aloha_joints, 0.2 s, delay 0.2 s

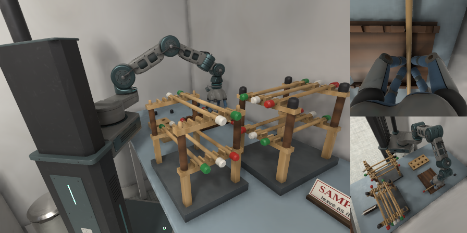R joints 5 58 57 69 0 54 34, 447 -453 29, 0 0 -100, -13 -99 0, 23, tips 0 -20 157, 22 0 157, 0 21 157, -19 0 158. Torso joints 589. Base. Camera -566 -477 431, 89 25 -37, 23 -97 -10
[0.091, 1.012, 0.999, 1.210, -0.002, 0.936, 0.601, 0.14, 0.000, -0.020, 0.157, 0.022, 0.000, 0.157, 0.000, 0.021, 0.157, -0.019, 0.000, 0.158, 0.589, 0.000, 0.000, 0.000]

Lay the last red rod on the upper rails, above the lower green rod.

[0.090, 1.014, 0.977, 1.215, -0.002, 0.952, 0.601, 0.01, 0.000, -0.008, 0.151, 0.004, 0.000, 0.148, 0.000, 0.003, 0.148, 0.000, 0.000, 0.147, 0.589, 0.000, 0.000, 0.000]
